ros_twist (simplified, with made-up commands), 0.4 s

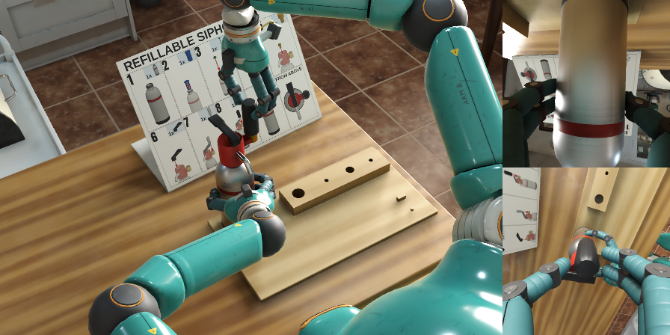R 532 -275 1147, -1 -1 -100, -100 2 1, 34, tips 0 -26 145, 12 25 147, -12 25 146. L 537 -232 959, 74 -50 -44, 56 83 -1, 64, tips 0 45 145, 12 -36 147, -12 -36 147. Base. Camera -118 390 1916, 50 -50 -71, -75 -66 -6

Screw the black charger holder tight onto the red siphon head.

right_twist: {linear: {x: -0.001, y: 0.004, z: 0.001}, angular: {x: 0.02, y: 0.01, z: 2.17}}
right_gripper: {position: 0.034}
right_thumb: {thumb_x: 0.000, thumb_y: 0.000, thumb_z: 0.000}
right_index: {index_x: 0.000, index_y: 0.000, index_z: 0.000}
right_middle: {middle_x: 0.000, middle_y: 0.000, middle_z: 0.000}
left_twist: {linear: {x: 0.000, y: 0.000, z: 0.000}, angular: {x: 0.00, y: 0.00, z: 0.00}}
left_gripper: {position: 0.049}
left_thumb: {thumb_x: 0.000, thumb_y: 0.000, thumb_z: 0.000}
left_index: {index_x: 0.000, index_y: 0.000, index_z: 0.000}
left_middle: {middle_x: 0.000, middle_y: 0.000, middle_z: 0.000}
cmd_vel: {linear: {x: 0.000, y: 0.000}, angular: {z: 0.000}}
